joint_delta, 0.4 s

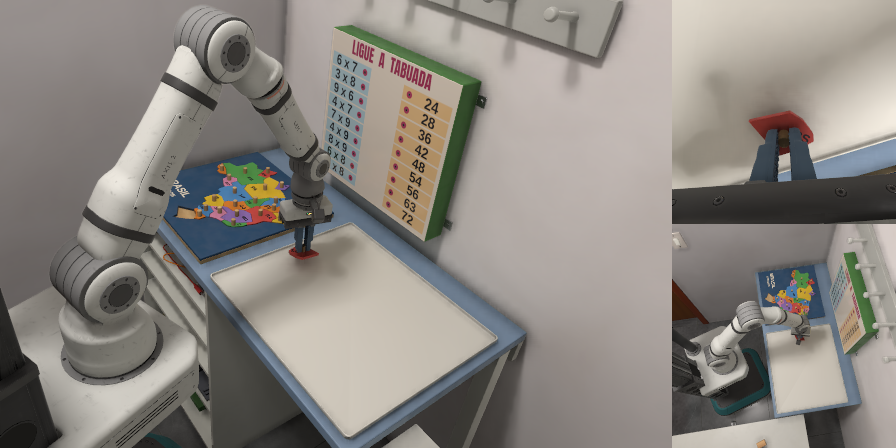R joints 7 30 115 0 34 116, 535 -58 820, 0 0 -100, -84 55 0, 10. Torso joints 430. Camera -298 -617 1580, 71 41 -57, 56 -82 10

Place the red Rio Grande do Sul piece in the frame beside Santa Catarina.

R406456519500524289490
